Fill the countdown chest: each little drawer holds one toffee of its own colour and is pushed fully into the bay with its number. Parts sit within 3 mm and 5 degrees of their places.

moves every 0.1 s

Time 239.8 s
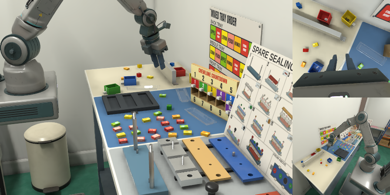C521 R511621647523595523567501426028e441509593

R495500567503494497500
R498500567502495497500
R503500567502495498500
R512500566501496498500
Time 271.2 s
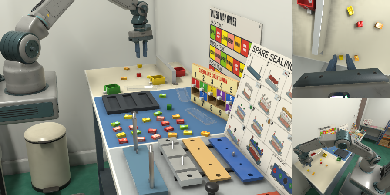C521 R490628717501600496416499446028e427535667

R492507525505497502500
R497503512
hold
R500500500
hold
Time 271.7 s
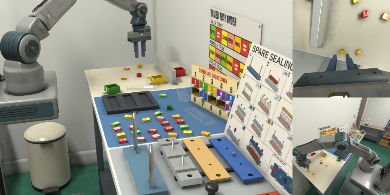C521 R488630722500600500417499445028e428537668

hold
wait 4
R498513499
R496525499
R496528499500500500500
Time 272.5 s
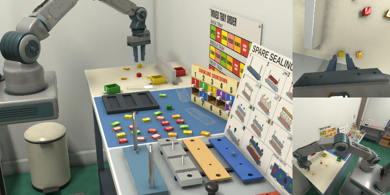C521 R487636722500600499417499445028e428539669

R499520500
R500511499
hold
hold
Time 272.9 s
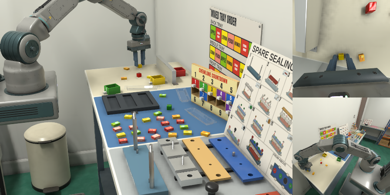C521 R487640721500600500417500445028e429541670

R499499500500500500485
R500500500
R500500500
hold
hold
R500500500500500500495
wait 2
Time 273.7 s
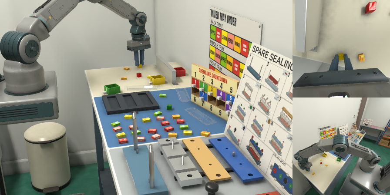C521 R487640722500600500417500445017e429541670

R500486499
R501473496
R505464484501502500500
R510467468500503500500
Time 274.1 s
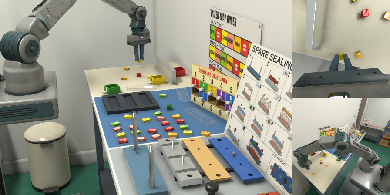C521 R488632719500600500416500445017e427536667

R516474451500505500500
R520483440500506500500
R521492435500506500500
R521497434499506500500
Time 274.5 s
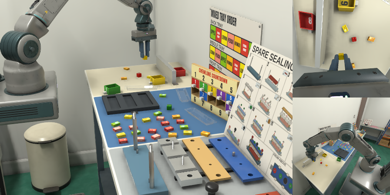C521 R495624700500600501413501451017e429524656

R521501434499506500500
R522502435500507500500
R519504440500506500500
R516506448500505500500
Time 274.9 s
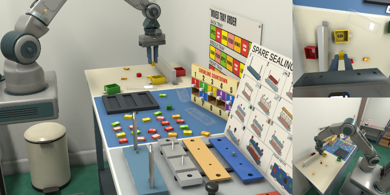C521 R505625671500600501408500460017e434520646

R512506462499503500500
R509505475499502500500
R504503488
R501501495500501500500
